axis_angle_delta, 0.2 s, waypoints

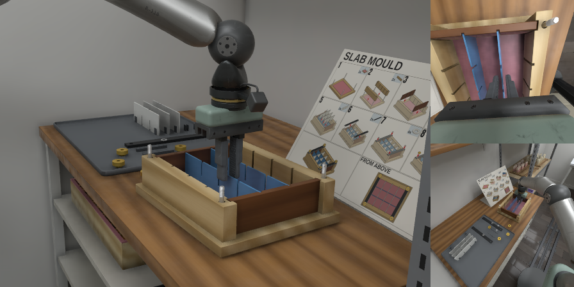R 575 -440 84, 1 1 -100, -100 -7 -1, 15. Base. Camera 123 -1202 400, 47 84 -29, 88 -48 2

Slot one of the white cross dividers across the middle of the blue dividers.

position: 0.4 2.4 2.6; rotation: 0.00 0.00 1.00 6.7
base: 0.0 0.0 0.0
